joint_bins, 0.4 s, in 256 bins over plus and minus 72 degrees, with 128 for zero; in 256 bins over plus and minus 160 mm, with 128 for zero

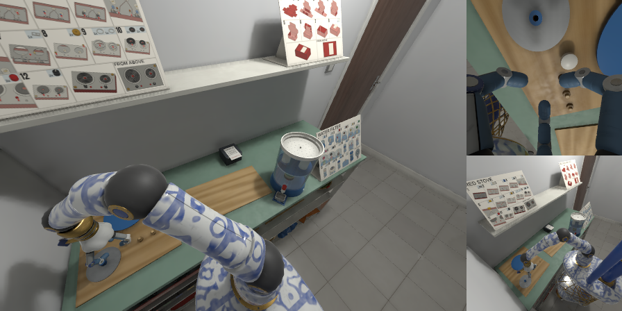R joints -44 41 9 86 -8 54 101, 400 403 969, 0 -1 -100, 70 -72 1, 44, tips 0 -32 133, 26 15 133, -25 15 133. Torso joints 593. Base. Camera 12 110 1622, 63 -36 -69, -50 -87 0

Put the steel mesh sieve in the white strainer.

121 148 131 97 124 139 119 59 128 131 128 125 127 128 130 127 128 128 128 128 128
